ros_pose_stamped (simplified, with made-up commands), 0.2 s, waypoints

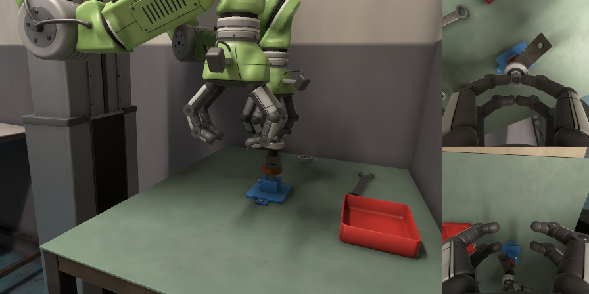R 288 -205 150, 0 0 -100, -99 11 0, 47, tips 18 -31 131, 18 31 130, -18 32 131, -18 -32 131. L 323 2 121, 0 0 -100, -66 -75 0, 13, tips 19 14 131, 18 -15 131, -18 -8 128, -18 8 128. Base. Camera 373 -645 260, -22 94 -25, 97 24 3
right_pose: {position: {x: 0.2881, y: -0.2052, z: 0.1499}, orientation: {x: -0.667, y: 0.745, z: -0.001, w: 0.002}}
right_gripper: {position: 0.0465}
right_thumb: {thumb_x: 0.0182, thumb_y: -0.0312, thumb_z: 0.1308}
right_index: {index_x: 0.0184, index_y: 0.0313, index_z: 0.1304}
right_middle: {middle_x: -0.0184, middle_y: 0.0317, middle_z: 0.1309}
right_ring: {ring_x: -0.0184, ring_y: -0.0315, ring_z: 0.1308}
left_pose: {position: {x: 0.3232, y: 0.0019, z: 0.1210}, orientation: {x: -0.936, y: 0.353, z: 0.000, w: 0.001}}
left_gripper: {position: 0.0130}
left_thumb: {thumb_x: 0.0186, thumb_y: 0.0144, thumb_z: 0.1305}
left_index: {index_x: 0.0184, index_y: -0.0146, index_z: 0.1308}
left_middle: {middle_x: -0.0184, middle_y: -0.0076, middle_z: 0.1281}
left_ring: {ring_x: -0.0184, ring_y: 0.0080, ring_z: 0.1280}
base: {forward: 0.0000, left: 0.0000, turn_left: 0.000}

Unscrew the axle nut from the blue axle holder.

right_pose: {position: {x: 0.2882, y: -0.2049, z: 0.1500}, orientation: {x: -0.666, y: 0.746, z: -0.002, w: 0.001}}
right_gripper: {position: 0.0472}
right_thumb: {thumb_x: 0.0182, thumb_y: -0.0319, thumb_z: 0.1311}
right_index: {index_x: 0.0184, index_y: 0.0312, index_z: 0.1306}
right_middle: {middle_x: -0.0184, middle_y: 0.0317, middle_z: 0.1310}
right_ring: {ring_x: -0.0184, ring_y: -0.0316, ring_z: 0.1309}
left_pose: {position: {x: 0.3201, y: -0.0005, z: 0.1207}, orientation: {x: -0.965, y: 0.261, z: 0.001, w: 0.001}}
left_gripper: {position: 0.0000}
left_thumb: {thumb_x: 0.0186, thumb_y: 0.0135, thumb_z: 0.1296}
left_index: {index_x: 0.0184, index_y: -0.0106, index_z: 0.1288}
left_middle: {middle_x: -0.0184, middle_y: -0.0106, middle_z: 0.1291}
left_ring: {ring_x: -0.0184, ring_y: 0.0106, ring_z: 0.1294}
base: {forward: 0.0008, left: -0.0001, turn_left: 0.000}
